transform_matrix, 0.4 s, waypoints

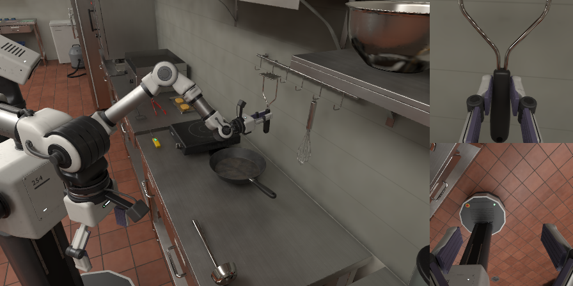R 564 -246 413, 0 0 -100, 0 -100 0, 96. L 689 614 330, 63 76 12, 77 -64 1, 22. Camera 884 -519 851, -31 81 -51, 93 36 1
right matrix: 1.000 0.000 -0.001 0.564 0.000 -1.000 -0.001 -0.246 -0.001 0.001 -1.000 0.413; gripper: 0.096
left matrix: -0.087 0.769 0.633 0.689 -0.089 -0.639 0.764 0.614 0.992 0.010 0.124 0.330; gripper: 0.022

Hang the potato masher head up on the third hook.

right matrix: 1.000 0.000 -0.001 0.564 0.000 -1.000 0.000 -0.246 -0.001 0.000 -1.000 0.413
left matrix: -0.088 0.762 0.641 0.701 -0.095 -0.647 0.757 0.627 0.992 0.005 0.130 0.330; gripper: 0.000
